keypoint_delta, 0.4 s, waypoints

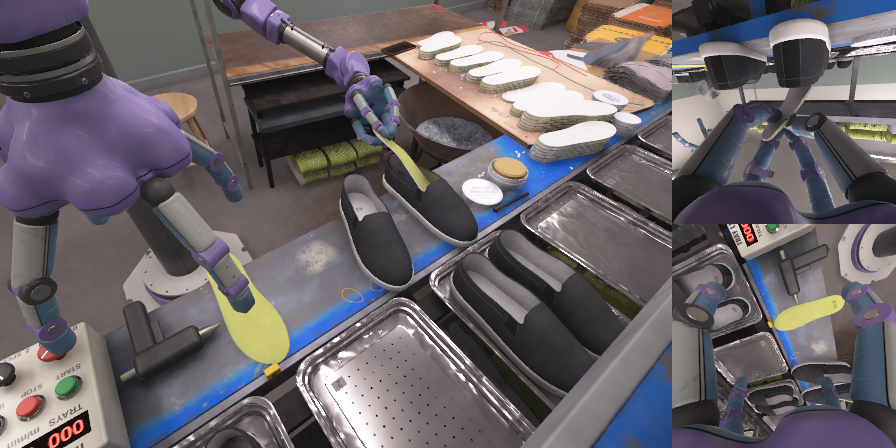R -181 279 214, 0 100 0, 50 0 86, 195, tips 0 -110 179, 109 0 179, 0 109 179, -109 0 179. L 127 437 693, 29 15 -95, 71 63 32, 0, tips 0 6 178, 18 1 178, 1 -8 178, -11 -1 179. Camera 564, 1 74 67, 100 -1 0

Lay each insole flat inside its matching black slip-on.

R500500500 L565486479433557504430547503t500474481i464499474m499536470r539501469
